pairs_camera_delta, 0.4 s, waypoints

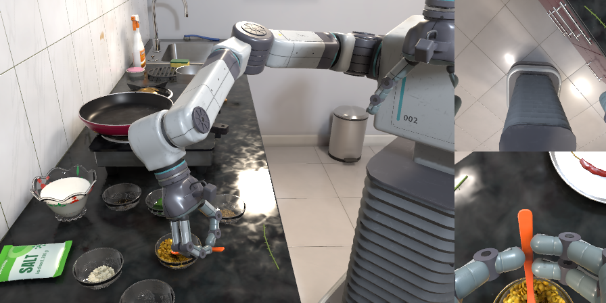R -36 185 723, 38 91 19, -54 39 -75, 5, tips 0 -13 130, 12 9 131, -12 8 131. L 298 -52 598, 0 89 47, -72 -32 61, 126, tips 0 75 145, 12 -74 147, -12 -74 147. Camera 563, 1 -89 -46

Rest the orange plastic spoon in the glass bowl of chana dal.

R: position x=-6 y=+12 z=+9 rotation rx=+3.7 ry=-2.9 rz=+5.3 grip=-4 thumb thumb_x=+0 thumb_y=+7 thumb_z=-4 index index_x=+0 index_y=-6 index_z=-4 middle middle_x=+0 middle_y=-5 middle_z=-3 | L: position x=+0 y=+0 z=+0
